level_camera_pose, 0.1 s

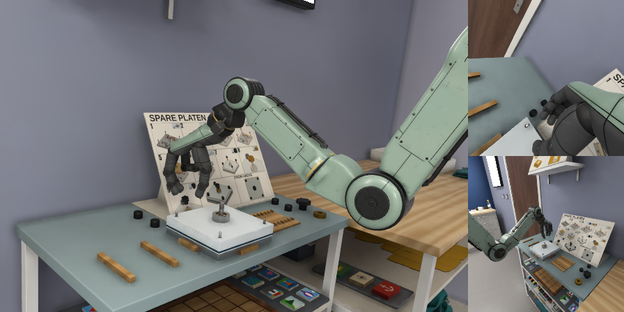R -84 265 905, 5 100 7, -91 1 41, 39, tips 20 26 148, 30 84 150, 8 85 150, -13 48 79. Base. Camera 377, 2 19 98, 100 -9 0
R479566476505600507409501541039t500500500i500500500m500500500r500500500 B500500500

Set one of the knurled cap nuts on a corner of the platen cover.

R466569480508599511409503541036t500502500i500501500r500500501
